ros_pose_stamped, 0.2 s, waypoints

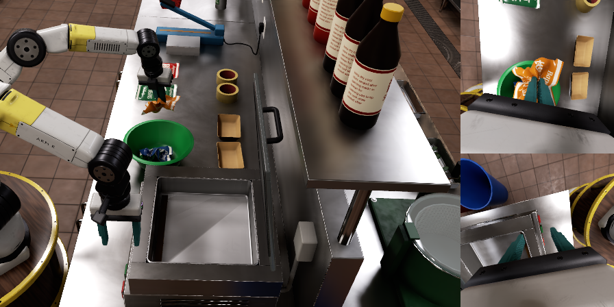R 266 -477 294, 0 0 -100, -71 71 0, 65. L 766 -34 232, 23 4 -97, 56 -82 10, 6. Camera -106 -1097 1224, 57 47 -67, 69 -72 8
right_pose: {position: {x: 0.2661, y: -0.4768, z: 0.2940}, orientation: {x: -0.382, y: 0.924, z: 0.000, w: 0.003}}
right_gripper: {position: 0.0649}
left_pose: {position: {x: 0.7664, y: -0.0336, z: 0.2319}, orientation: {x: 0.947, y: 0.298, z: 0.118, w: 0.015}}
left_gripper: {position: 0.0060}

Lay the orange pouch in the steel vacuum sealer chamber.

right_pose: {position: {x: 0.2346, y: -0.5061, z: 0.2956}, orientation: {x: -0.382, y: 0.924, z: -0.001, w: -0.001}}
left_pose: {position: {x: 0.7391, y: -0.0816, z: 0.2459}, orientation: {x: 0.947, y: 0.299, z: 0.112, w: 0.037}}
left_gripper: {position: 0.0006}
